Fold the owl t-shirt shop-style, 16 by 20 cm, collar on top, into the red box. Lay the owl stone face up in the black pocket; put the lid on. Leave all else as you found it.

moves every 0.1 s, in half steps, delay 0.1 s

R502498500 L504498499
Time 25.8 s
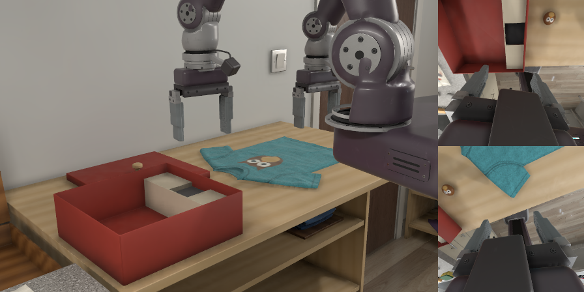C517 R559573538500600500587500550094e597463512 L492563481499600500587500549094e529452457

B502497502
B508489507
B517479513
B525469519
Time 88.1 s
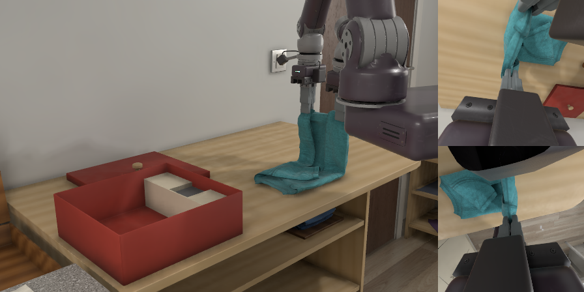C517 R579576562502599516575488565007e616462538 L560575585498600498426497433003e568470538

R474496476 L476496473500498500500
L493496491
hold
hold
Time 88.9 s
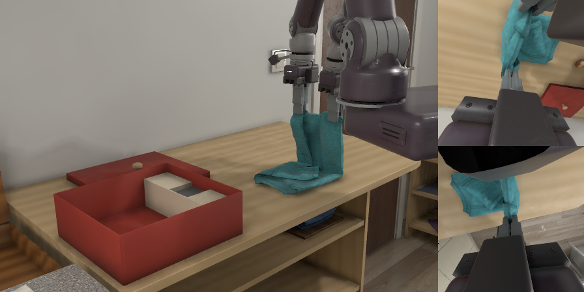C517 R575575558501599515575489565007e613463535 L555575581498600498426497433003e565468534

L504498499
hold
hold
hold
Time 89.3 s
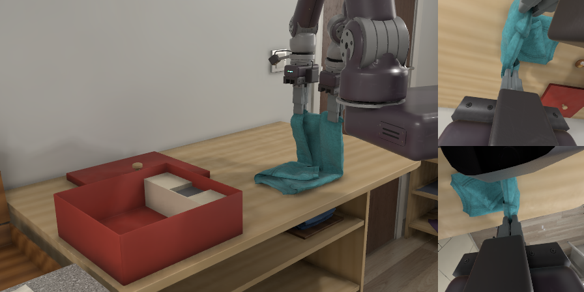C517 R575576558501599515575489565007e613463535 L555575581498600498426497433003e565468534

R483506480498500500500 L483504482500498500500
R466512465 L465512467
R458518460 L457518458502496500500
R458522460498500502500 L457522458502496500500
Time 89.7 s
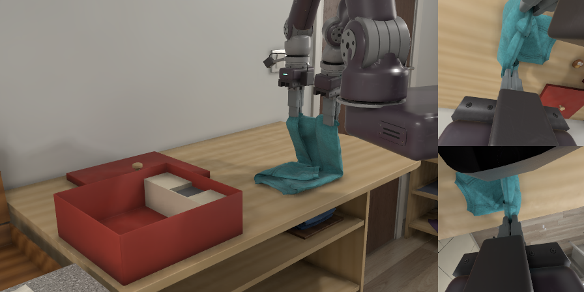C517 R570577554501599514575490565007e611465533 L550577577498600498427497432003e563468533

R460524462 L462526461500496500500
R464528463 L464528465500496500500
R466532465499498504500 L467530467500496500500
R467534467 L467534467500496500500
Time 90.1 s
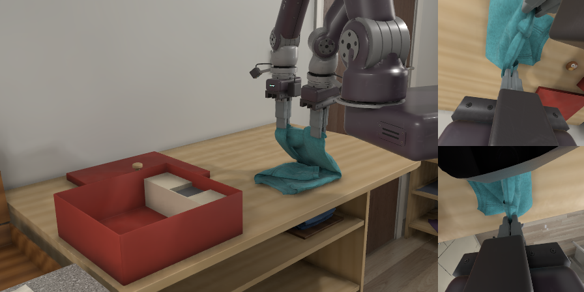C517 R561584546500599514575491565007e604471529 L541583569499600499429499430003e557469531

R467536469498500502500 L467536469502496502500
R469538468498500502500 L469538468502496502500
R471542470 L473542470500496500500
R476546473498500502500 L476546473500496500500
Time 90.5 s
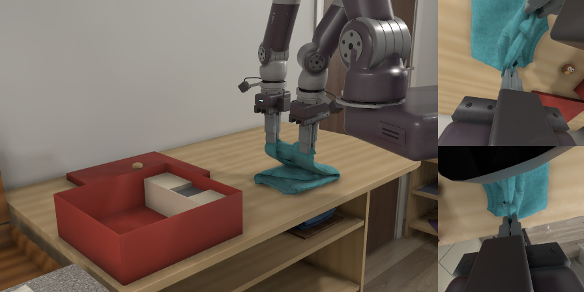C517 R553592539499599513575492566007e597479526 L533591562500600500431499428003e551473532

R478550477 L478550477502496500500
R483548480499500504500 L481548481
R490540487 L490540485500496502500
R495528493 L497526492
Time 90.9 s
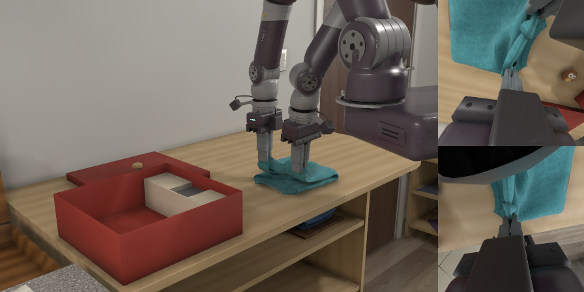C517 R548603535498599512575494566007e592489524 L528602558501600500433500426003e544481533

R501514496 L502512498
hold
hold
R502498500 L502498498
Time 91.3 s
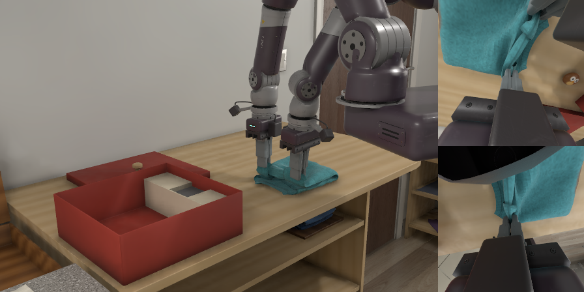C517 R548606535497599512575494566007e590492523 L528605557500600500433500425003e543484534

hold
R502498500498500500500
hold
hold
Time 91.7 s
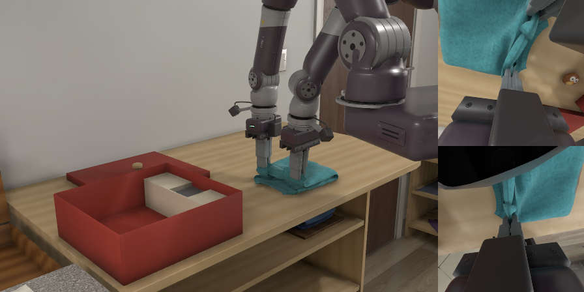C517 R548606535497599511575495566007e590492523 L528605557500600500433500425003e543484534

hold
R497498494500500500509 L497498496502500500513
R492498489500500500521 L493498491502500500525
R490498487 L490498487500498500500
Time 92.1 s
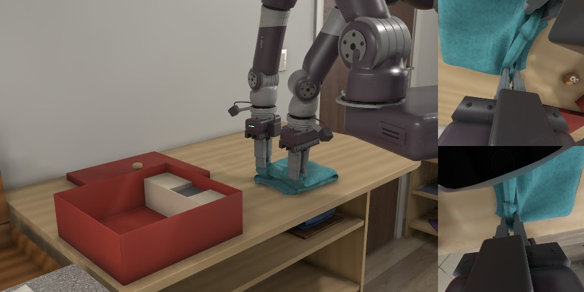C517 R547606534497599511575495566027e590492523 L527605557500600500433500426026e543484534

R490500487 L490498487500496500500
R485500484 L485500484500496500500
R483502480 L483502480500496500500
R480502477 L481502479500494500500
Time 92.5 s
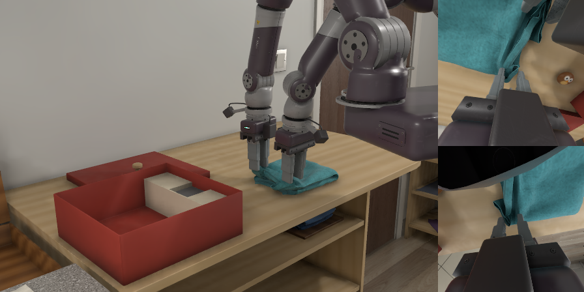C517 R543606531497599511575495566028e589494522 L524605554500600500435500424028e540484532

R478504477 L479502479
R479500479 L479500479500496500500
R483494480 L483496480500496500500
R488482486 L488482486
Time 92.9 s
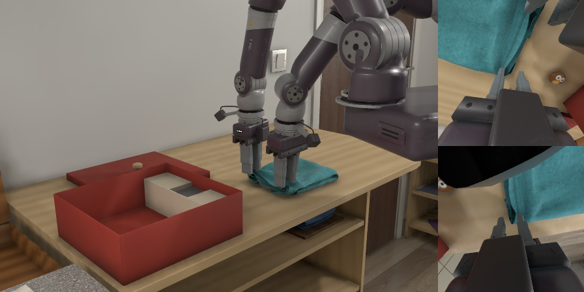C517 R538607527498599511575494566028e588498519 L519606549501600501438501422028e536484530

R493470491 L493470491498498502500
R499456496 L499458496
R506452499 L504452499
R506466501 L504466501
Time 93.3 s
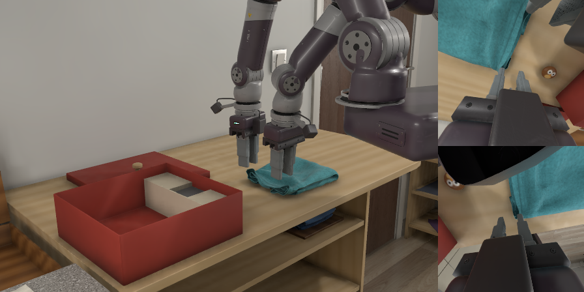C517 R537600525497599511575495566028e588495517 L517599548500600500439500421028e537480527

hold
hold
L502500498
hold
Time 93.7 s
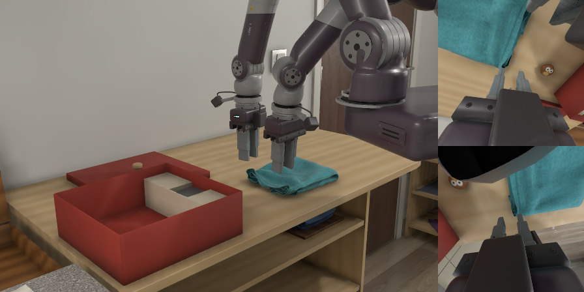C517 R537597525497599511575495566028e590492518 L517597548500600500439500421028e538477525

hold
hold
R504498499 L504498499
R504498499 L504498499
hold
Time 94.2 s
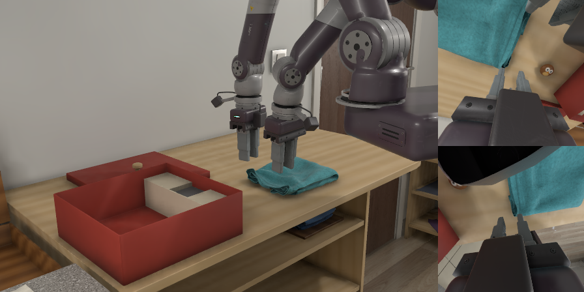C517 R537597525497599511575495566028e590492518 L518597548500600500439500421028e538477525

hold
R512496514500500500503 L512496514500504500503
R523494533500500500508 L523492531500506500508
R534492550498500500500 L534490550498508502500
R541490560496500501500 L541490560498510502510
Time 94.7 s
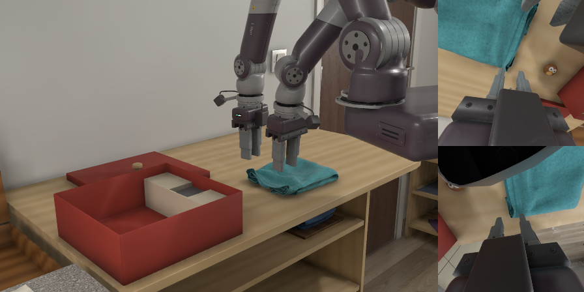C517 R539597529497599511575495566036e590490520 L520596551500600500437500422028e540477527

R548492562496500503500 L550492561498512502500
R553494555497500505500 L555494554496510503500
R557496546495500505500 L560498550497508505500
R561498543495500507503 L561500545497508505500
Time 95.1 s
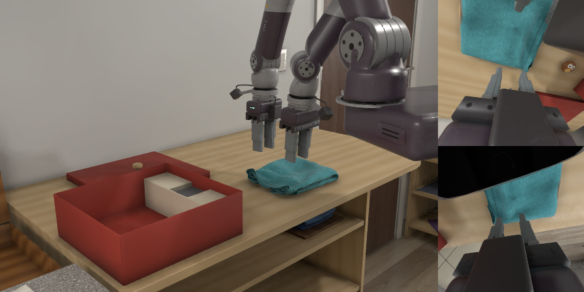C517 R549595542495600508575499566036e595484529 L530595564498600497431496428038e548478534

R561500541493500507500 L565502543495508505500
R563502541493500507500 L567502542495508507500
R563506539491500509500 L568506538495506507500
R560508535490500512500e525490547 L566506535495506507500
